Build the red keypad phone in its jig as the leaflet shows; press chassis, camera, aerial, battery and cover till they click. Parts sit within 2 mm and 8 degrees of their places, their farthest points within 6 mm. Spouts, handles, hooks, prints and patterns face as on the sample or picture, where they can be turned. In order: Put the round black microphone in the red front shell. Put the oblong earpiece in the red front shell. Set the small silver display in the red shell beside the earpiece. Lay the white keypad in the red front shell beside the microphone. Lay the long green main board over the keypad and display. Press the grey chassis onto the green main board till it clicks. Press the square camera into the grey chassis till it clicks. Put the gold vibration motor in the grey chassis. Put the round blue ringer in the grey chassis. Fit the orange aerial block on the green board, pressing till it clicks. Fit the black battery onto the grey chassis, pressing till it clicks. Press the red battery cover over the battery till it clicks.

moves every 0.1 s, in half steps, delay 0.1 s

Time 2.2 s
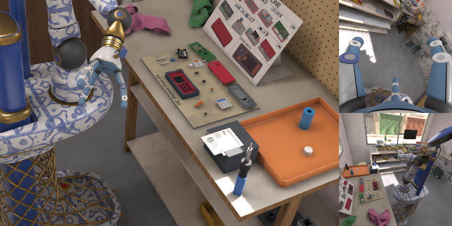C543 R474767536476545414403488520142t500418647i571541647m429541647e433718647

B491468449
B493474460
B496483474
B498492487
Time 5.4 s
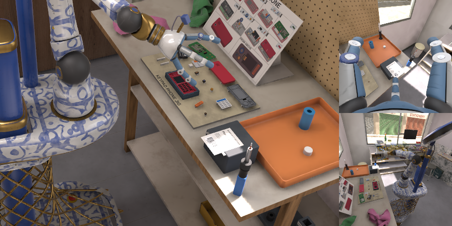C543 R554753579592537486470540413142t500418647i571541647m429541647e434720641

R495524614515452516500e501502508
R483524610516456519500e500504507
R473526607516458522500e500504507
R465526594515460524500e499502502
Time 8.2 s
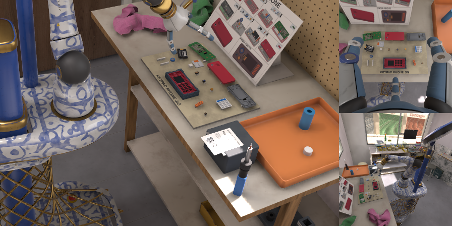C543 R548781648557577530507532405142t500418647i571541647m429541647e434726653

R500500500
hold
hold
hold
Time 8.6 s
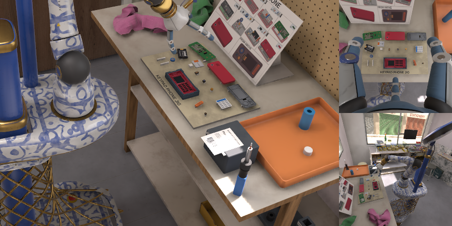C543 R548781648557577530507532406142t500418647i571541647m429541647e434726652

hold
R500502500t500506500i495497500m505497500
R501508498t500511500i490495500m509495500
R502516497499500502500t500511500i490494500m510494500
R503522492498500503500t500509500i491495500m509495500
R507530488496498505500t500507500i491495500m509495500
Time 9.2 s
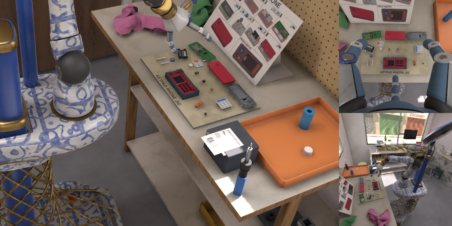C543 R548783648556577530507531405124t500430647i560535647m439535647e435725652

R512534481494496508500t500505500i491495500m509495500
R517538470490496513500t500505500i491495500m509495500
R520542463486496515500t500506500i491494500m509495500e555482476
R525544456484494518500t500508500i491494500m509495500e566480469
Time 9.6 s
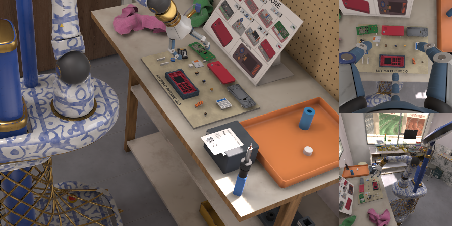C543 R550791643549583527508527404103t500437647i550529647m450529647e444721647

R527542453483492520500t500508500i490494500m510494500e570480460
R528540449484492521500t500508499i490494496m510494497e575484453
R528538449484492521500t500508500i490494492m510494493e574490458
R528536449484492521500t500508500i490494488m510494489e577502480
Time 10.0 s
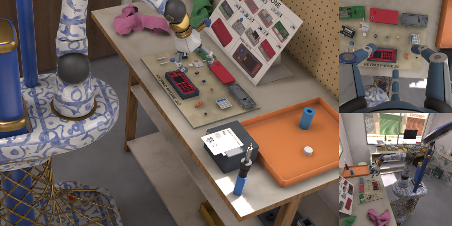C543 R555800633536591520510518402077t500447647i537521645m462522645e460718637

R528536449483492522500t500510498i490494490m510494489
R527540450483492522500t500512492i490495493m510494492
R529544452485492524500t500512489i490495497m509495496
R527544450486492522500t500512489i492496499m508495499
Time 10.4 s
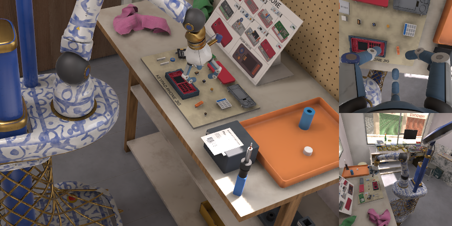C543 R561808622519598511515508401048t500461642i525514633m475514633e478724642

R526546452487492520500t500510493i491495500m510494500
R522548457488492519500t500507497i496497500m505497500
R520548463491494516500t500506499i495497500m505497500
R515542474494496511500t500505500
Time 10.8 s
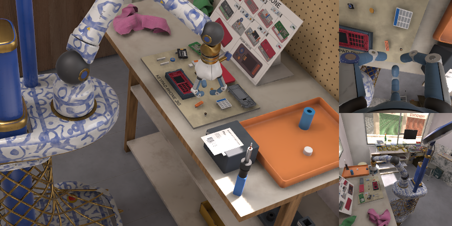C543 R565818612504600503520502402027t500473633i516509633m484509633e495733646

R509540482495498506500t500504500
R503534492498498503500t500507500e522524514
R500526497e514520518
R500518500t500505500
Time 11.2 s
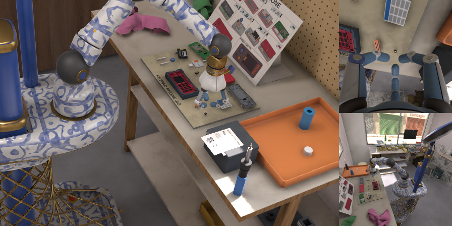C543 R567826609499600501522501402019t500480633i514508633m486508633e501739648

R500510500t500501499i497498498m503499498
R500504500t500501500i500500499m500500499
Rt500501500i501500500
Rm499501501
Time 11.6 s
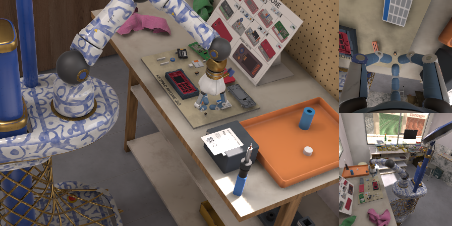C543 R567828609499600501522501402016t500483633i513507632m487508632e501739648

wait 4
R500506500
R500512500
R497516500
R497518500
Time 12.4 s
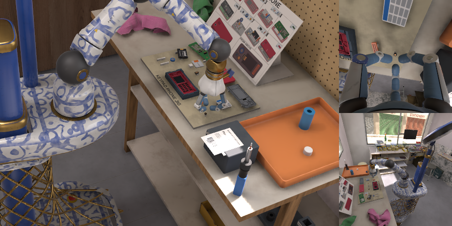C543 R567830609499600501522501402016t500484633i514508632m486508633e502740649

R499520502
R500520500
R500516500
R500514500
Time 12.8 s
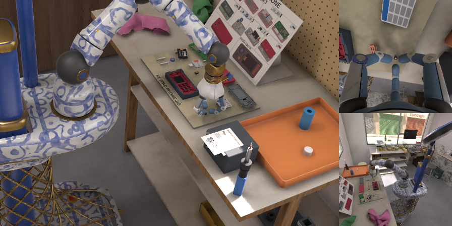C543 R567834609499600501521501402016t500484633i514508632m486508633e503742649

R500508500
hold
hold
Rt500503500i498499500m502498500
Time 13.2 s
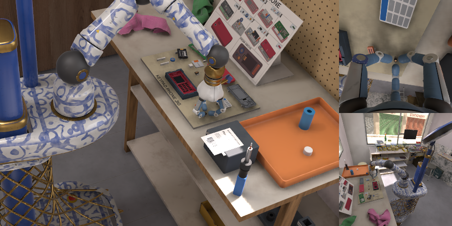C543 R567835609499600501521501402016t500484633i514508632m486508633e503742649

Rt500505500i496498500m504497500
Rt500505500i496498500m504497500
Rt500505500i496498500m505497500
Rt500505500i496498500m505497500
Rt500505500i496498500m505497500
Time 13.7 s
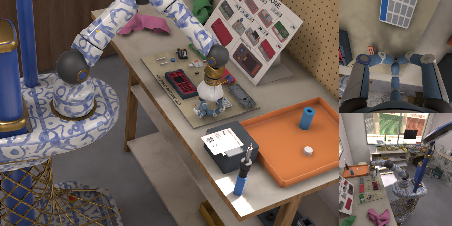C543 R567835609499600501521501402005t500490633i510505633m491505633e503742649

Rt500505500i496498500m505498500
Rt500502498i497498497m503498497
Rm504498496
hold
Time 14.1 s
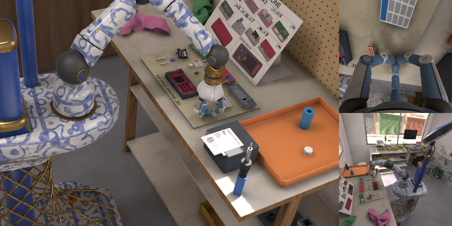C543 R567835609499600501521501402002t500492634i509505634m492504634e503742649

hold
R500492500m503498497
R499482502
R491474516498508499500
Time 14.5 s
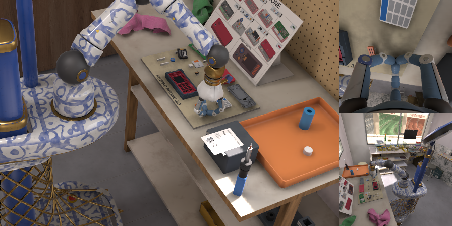C543 R567834609499600501521501402002t500491633i509505633m493504633e503741649

R480474533498516499500
R471482553500524500500
R465492564500530500500
R463498570500534500500e450492537
